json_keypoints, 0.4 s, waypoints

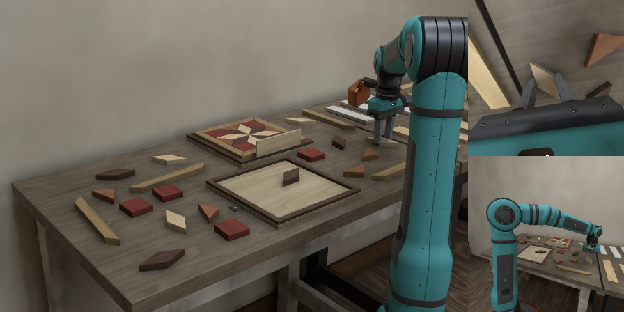R 529 -374 24, 0 0 -100, -10 99 0, 37. Base. Camera -562 841 615, 78 -50 -38, -54 -84 0
{"arm": {"points": [528.1, -373.9, 143.6, 531.6, -402.0, 23.6, 525.6, -345.2, 23.7]}, "base": [0.0, 0.0, 0.000]}

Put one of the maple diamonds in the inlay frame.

{"arm": {"points": [527.0, -372.0, 163.1, 530.2, -395.2, 43.0, 524.9, -348.0, 43.2]}, "base": [0.1, -0.2, 0.000]}
